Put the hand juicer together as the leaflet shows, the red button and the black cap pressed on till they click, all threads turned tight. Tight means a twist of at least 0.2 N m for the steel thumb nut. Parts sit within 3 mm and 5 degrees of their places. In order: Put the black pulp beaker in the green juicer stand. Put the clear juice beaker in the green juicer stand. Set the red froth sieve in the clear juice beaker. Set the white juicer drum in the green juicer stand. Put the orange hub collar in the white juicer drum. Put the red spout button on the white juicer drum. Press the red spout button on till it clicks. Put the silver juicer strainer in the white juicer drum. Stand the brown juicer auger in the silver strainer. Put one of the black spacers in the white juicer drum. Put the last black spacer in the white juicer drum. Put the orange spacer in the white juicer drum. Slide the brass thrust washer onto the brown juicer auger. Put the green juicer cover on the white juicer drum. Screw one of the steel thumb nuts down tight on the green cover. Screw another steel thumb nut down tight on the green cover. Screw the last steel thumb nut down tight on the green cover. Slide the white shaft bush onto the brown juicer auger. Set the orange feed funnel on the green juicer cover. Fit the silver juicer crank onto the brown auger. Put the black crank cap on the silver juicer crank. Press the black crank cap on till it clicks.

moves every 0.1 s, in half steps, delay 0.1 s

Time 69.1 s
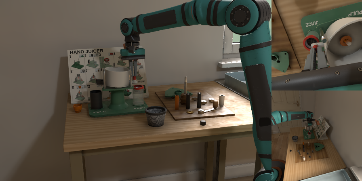C515 R497579599501600501402501481006

R496494497
hold
hold
hold
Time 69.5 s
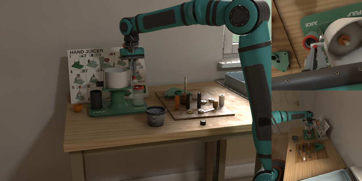C515 R496579599501600500402501481006

hold
R506492499
R508486498
R508470498
R506450499
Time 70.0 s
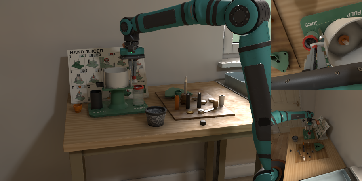C515 R497578599501600500402501481005

R506418495
R508396485498500501538
R520402457
R531432430
